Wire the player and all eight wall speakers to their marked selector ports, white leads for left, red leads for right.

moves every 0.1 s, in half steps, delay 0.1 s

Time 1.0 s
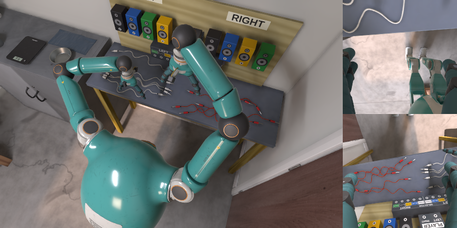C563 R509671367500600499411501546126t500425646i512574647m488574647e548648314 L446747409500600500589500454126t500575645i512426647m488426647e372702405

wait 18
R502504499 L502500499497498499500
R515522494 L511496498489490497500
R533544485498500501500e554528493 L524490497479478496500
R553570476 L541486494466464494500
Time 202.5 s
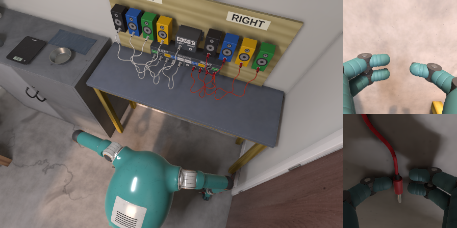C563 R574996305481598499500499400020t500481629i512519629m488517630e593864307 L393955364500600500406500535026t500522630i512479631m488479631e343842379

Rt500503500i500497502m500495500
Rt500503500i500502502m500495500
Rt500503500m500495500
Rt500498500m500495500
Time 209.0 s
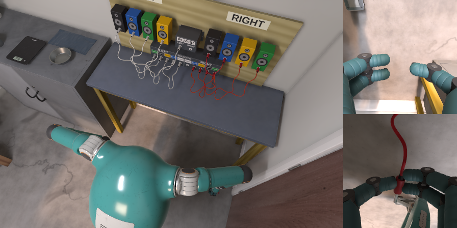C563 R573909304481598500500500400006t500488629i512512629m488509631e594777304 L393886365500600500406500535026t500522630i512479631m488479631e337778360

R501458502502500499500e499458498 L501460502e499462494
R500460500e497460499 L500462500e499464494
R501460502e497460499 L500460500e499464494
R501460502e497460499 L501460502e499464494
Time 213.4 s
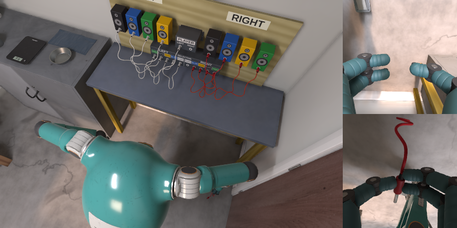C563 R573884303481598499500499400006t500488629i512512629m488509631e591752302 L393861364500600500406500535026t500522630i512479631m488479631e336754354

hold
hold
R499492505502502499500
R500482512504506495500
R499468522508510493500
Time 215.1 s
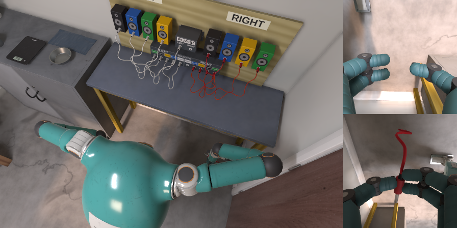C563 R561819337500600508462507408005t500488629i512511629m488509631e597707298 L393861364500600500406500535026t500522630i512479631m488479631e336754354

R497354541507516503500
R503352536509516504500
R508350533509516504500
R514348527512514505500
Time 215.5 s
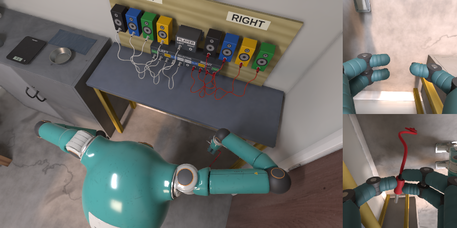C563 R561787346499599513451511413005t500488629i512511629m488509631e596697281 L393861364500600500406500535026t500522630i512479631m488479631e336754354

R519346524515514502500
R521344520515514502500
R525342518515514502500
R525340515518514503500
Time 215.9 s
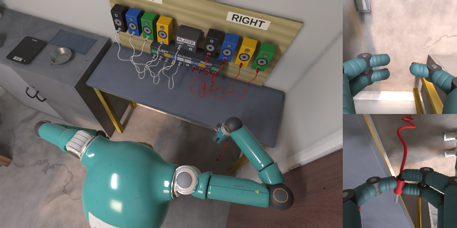C563 R564753350498597523443518420005t500488629i512511629m488509631e593695268 L393861364500600500406500535026t500522630i512479631m488479631e336754354

R526340512520514502500
R529340513519514500500
R529342513519512500500
R530348515518510499500
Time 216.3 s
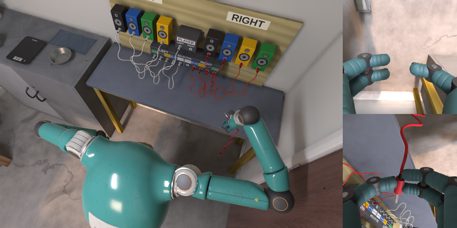C563 R570718353500593537436528429005t500488629i512511629m488509631e592693266 L393861364500600500406500535026t500522630i512479631m488479631e336754354

R534354515518510499500
R536362518518510499500
R538370521518508499500
R544384527517508497500e487458545
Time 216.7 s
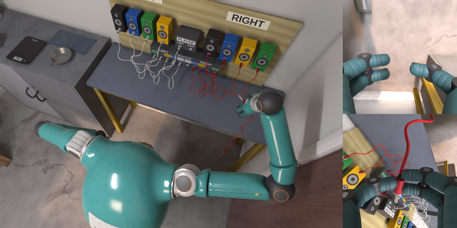C563 R577686357504587549432538438005t500488629i512511629m488509631e591687274 L393861364500600500406500535026t500522630i512479631m488479631e336754354

R549396531514508496500
R551408539514508496500
R553424546514506496500
R553438550512506497500
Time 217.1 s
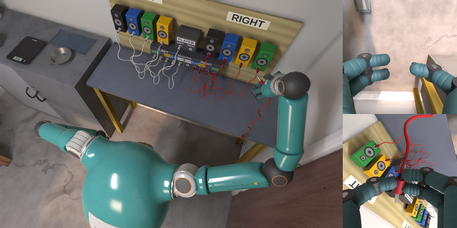C563 R588664365508581558429545446005t500488629i512511629m488509631e588677285 L393861364500600500406500535026t500522630i512479631m488479631e336754354

R551452554510506497500
R544468558508506498500
R534484561505508497500e476476542
R525500562502508499500
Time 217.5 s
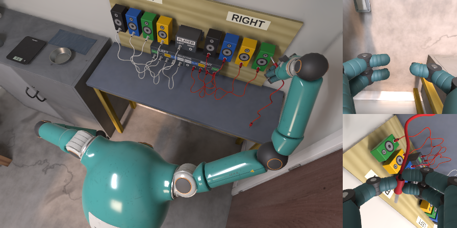C563 R598655377511578562428549451005t500488629i512511629m488509631e583671296 L393861364500600500406500535026t500522630i512479631m488479631e336754354

R514512559498508501500
R501530557497508502500
R489542553495508503500
R476552542493510504500
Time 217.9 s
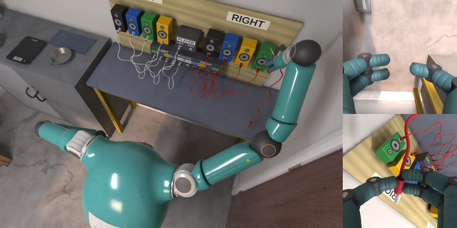C563 R601659390514579560425548455005t500488629i512511629m488509631e579668306 L393861364500600500406500535026t500522630i512479631m488479631e336754354

R464562533491508505500t500513492i500494497m500487493
R451572522490508506500t500510494i500496498m500489495
R439580515486508508500e514518496
R427588511486508511500t500511493i500495498m500488494e513516495
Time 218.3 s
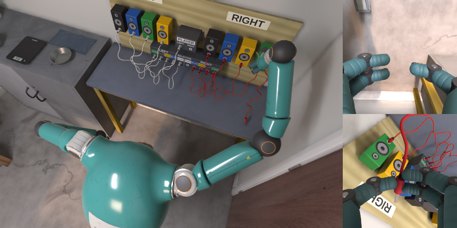C563 R592674396514584553420541457005t500488630i512511629m488509631e581673308 L393861364500600500406500535026t500522630i512479631m488479631e336754354

R417594510486508511500t500512492i500494497m500487493
R408600510486508511500t500514491i500493496m500486492 L499500498
R400600513486510511500i500492496m500485492
R395602518487512513500e491508536
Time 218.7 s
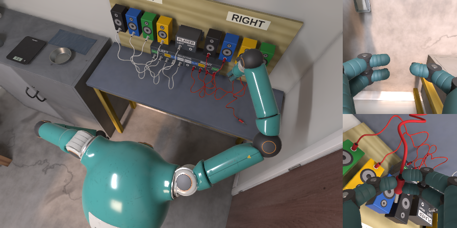C563 R573695399511590543414530458005t500488630i512511629m488509631e584677309 L393861364500600500406500535026t500522630i512479631m488479631e336754354

R390602526485514514500
R389600533485516514500
R389598540487516513500
R393592543488518512500e455514580
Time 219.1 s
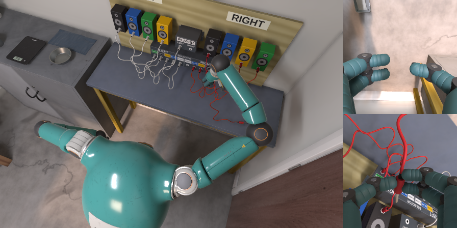C563 R548718404507595531408518466005t500488630i512511629m488509632e580680320 L393861364500600500406500535026t500522630i512479631m488479631e336754354

R400582543489516509500e448514577
R412568540491514508500e450518569
R428558536493512509500t500513491i500494496m500486492e454520560
R449542528497510507500t500511493i500496498m500488494
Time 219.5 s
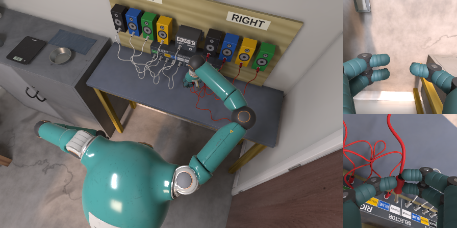C563 R528735413504597523403510476005t500488630i512511629m488509632e570683337 L393861364500600500406500535026t500522630i512479631m488479631e336754354

R468528517498506504500
R486510508
R497502502
hold
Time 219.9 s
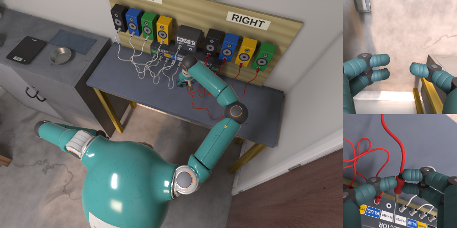C563 R522741417503598521402507480005t500488630i512511629m488509632e564686344 L393861364500600500406500535026t500522630i512479631m488479631e336754354

hold
R500500500
hold
R499500498 B501500500
R499500494 B502500500
R498500492 B504500500
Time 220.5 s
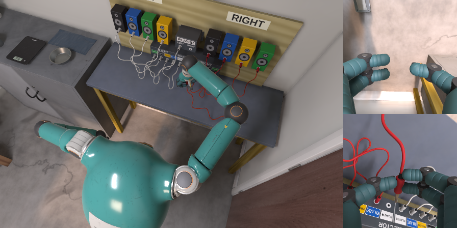C563 R521740417503598522402507480005t500488630i512511629m488509632e564686344 L393861364500600500406500535026t500522630i512479631m488479631e336754354

R497500490 B505500500
R496500489 B507500500
R494500485 B508500500
R494500482 B510500500
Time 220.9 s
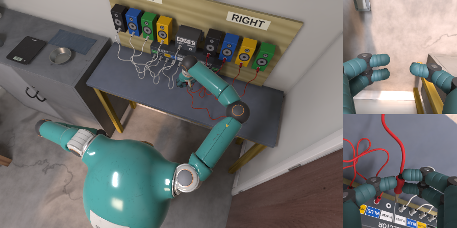C563 R521740416503598522402507479005t500488630i512511629m488509632e566686345 L394861366500600500406500535026t500522630i512479631m488479631e337754356

R493500481 B511500500
R492500479 B512500500
R490500476 B513500500
R491500473 B514500500
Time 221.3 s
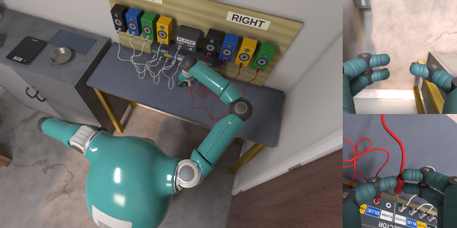C563 R521740417503598522402507480005t500488630i512511629m488509632e569685347 L396861371500600500406500535026t500522630i512479631m488479631e339754361

R491500473 B514500500
R491502473e504490491 B515500500
R490500471e506488487 B516500500
R489500469 B516500500
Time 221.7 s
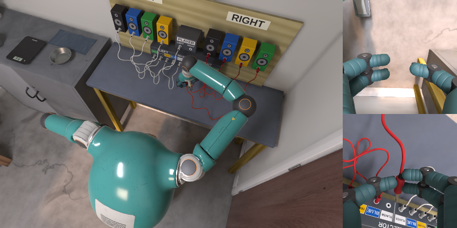C563 R521740416503598522402507480005t500488630i512511629m488509632e573684351 L398861377500600500406500535026t500522630i512479631m488479631e341754367

R489502469 B516500500
R489500469 B517500500
R489500469 B517500500
R490500471 B516500500
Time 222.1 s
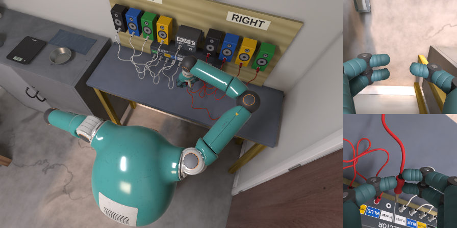C563 R521740416503598522402507480005t500488630i512511629m488509632e577682355 L400861384500600500406500535026t500522630i512479631m488479631e344754373

R490500471 B515500500
R488500472 B515500500
R489500474 B514500500
R490500476 B513500500
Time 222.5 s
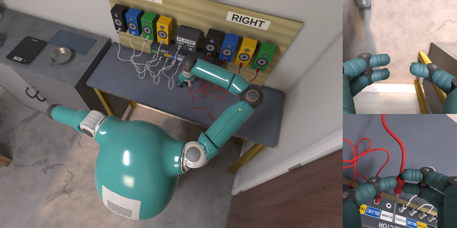C563 R521740417503598522402507480005t500488630i512511629m488509632e581681360 L403861390500600500406500535026t500522630i512479631m488479631e346754380

R492500475 B513500500
R493498476e499488491 L500500500 B512500500
R494500482 B510500500
R493500484 B509500500
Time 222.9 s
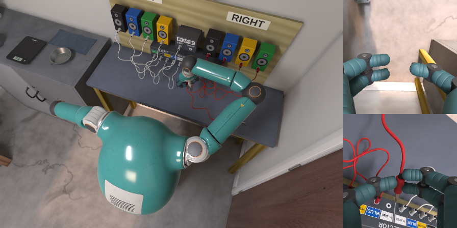C563 R522740417503598522402507480005t500488630i512511629m488509632e583680364 L405861395500600500406500535026t500522630i512479631m488479631e348754385

R494500485 B508500501
R496500489 B506500501
R497500490 B505500500
R498498492
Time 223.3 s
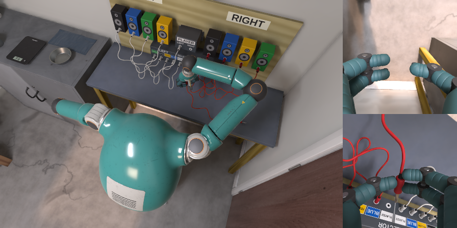C563 R521741417502598522402507479005t500488630i512511629m488509632e585679367 L406861399500600500406500535026t500522630i512479631m488479631e349754388

B502500500
hold
R500500500
hold
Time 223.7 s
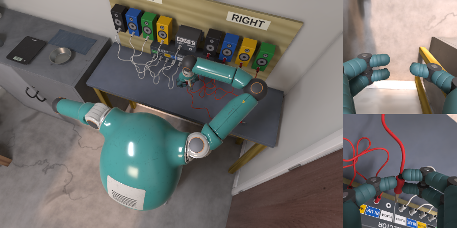C563 R521740417502598522402507479005t500488630i512511629m488509632e585679367 L406861400500600500406500535026t500522630i512479631m488479631e349754389

hold
R500502504500502500500
R501506513499506498500
R499514526497510499500
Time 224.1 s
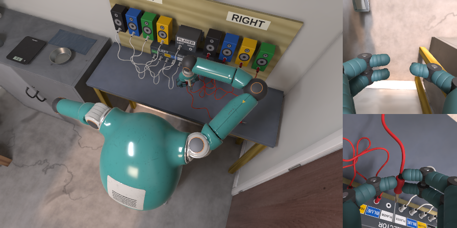C563 R521740417503598522402507480005t500488630i512511629m488509632e585679367 L406861400500600500406500535026t500522630i512479631m488479631e349754389

R496522540496516498500
R493532555495524499500
R492538565493528497500
R490540569493528497500
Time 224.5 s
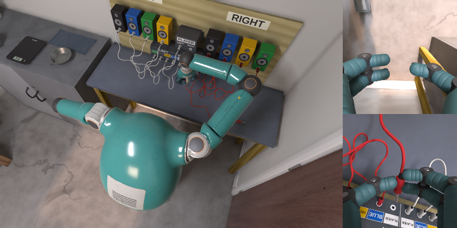C563 R521745426506598518401508492005t500488630i512511629m488509632e580681374 L406861400500600500406500535026t500522630i512479631m488479631e349754389

R489536567495528499500i500495497e449518547
R490528557496522498500t500513492i500494497m500486493
R493518544499514498500t500514491i500493496m500485492
R496512528500506500500m500486492
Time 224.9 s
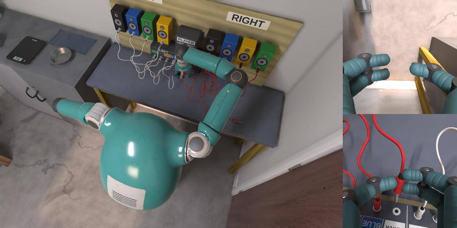C563 R519753440512599511401510511005t500488630i512511629m488509632e569686385 L406861400500600500406500535026t500522630i512479631m488479631e349754389

R499506517500502500500t500511493i500495498m500488494
hold
hold
Ri500495497
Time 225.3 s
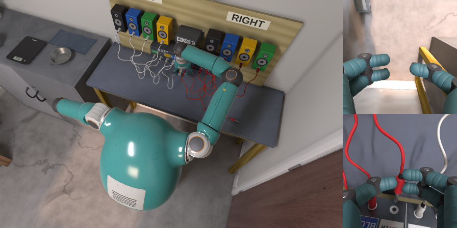C563 R519755444512599510402511514005t500488630i512511629m488509632e566688387 L406861400500600500406500535026t500522630i512479631m488479631e349754389

hold
hold
R502500508
R504500514
